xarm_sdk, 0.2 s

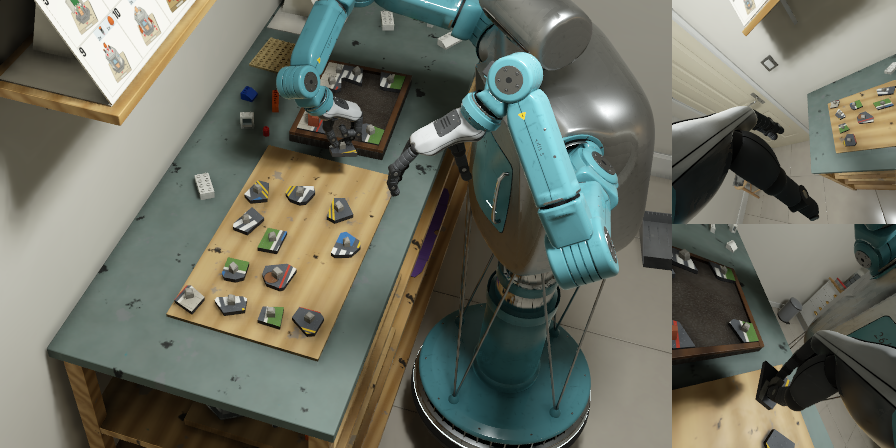R 409 -200 121, 1 0 -100, -99 -11 -1, 4, tips 16 32 124, 16 60 125, 7 44 72. L 387 310 475, 0 0 -100, -100 0 0, 96, tips 15 12 123, 21 -106 124, 4 -106 125. Base. Camera 781 1353 1509, -16 -68 -72, -98 21 2
right.set_servo_cartesian([409.4, -199.5, 120.7, -179.6, -0.2, -83.6])
right.set_gripper_position(38)
right.move_thumb(15.8, 32.4, 124.3)
right.move_index(15.7, 59.9, 125.3)
right.move_middle(6.5, 43.5, 72.0)
left.set_servo_cartesian([387.5, 310.4, 475.1, 179.8, 0.0, -90.1])
left.set_gripper_position(850)
left.move_thumb(15.2, 12.0, 123.1)
left.move_index(21.2, -105.7, 124.2)
left.move_middle(4.1, -106.2, 125.3)
base.move(0.0, 0.0, 0.0)

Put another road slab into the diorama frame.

right.set_servo_cartesian([399.4, -213.4, 120.7, -179.7, 0.0, -99.2])
right.set_gripper_position(23)
right.move_thumb(16.2, 33.6, 124.0)
right.move_index(15.6, 58.8, 124.8)
right.move_middle(6.5, 43.4, 71.8)
left.set_servo_cartesian([387.6, 310.4, 475.1, 179.8, 0.0, -90.1])
